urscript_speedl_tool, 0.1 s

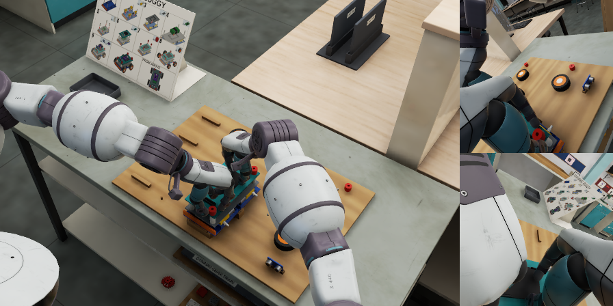R 14 1016 896, -1 100 2, -51 -2 86, 13, tips 21 34 153, 23 81 154, 8 54 93. L -46 1015 783, -3 100 -2, -92 -3 -40, 12, tips 21 -35 153, 23 -81 155, 9 -55 93. Base. Camera 1905, 0 72 69, 100 0 0

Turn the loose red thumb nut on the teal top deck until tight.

speedl(in_tool([0.000, 0.000, 0.000, 0.00, 0.00, 0.00]), a=5) # right
rq_move(227) # right
set_thumb([0.000, 0.000, 0.000]) # right
set_index([0.000, 0.000, 0.000]) # right
set_middle([0.000, 0.000, 0.000]) # right
speedl(in_tool([-0.003, 0.002, 0.003, 0.10, -0.01, 0.00]), a=5) # left
rq_move(229) # left
set_thumb([0.000, 0.000, 0.000]) # left
set_index([0.000, 0.000, 0.000]) # left
set_middle([0.000, 0.000, 0.000]) # left
set_base([0.000, 0.000, 0.00])
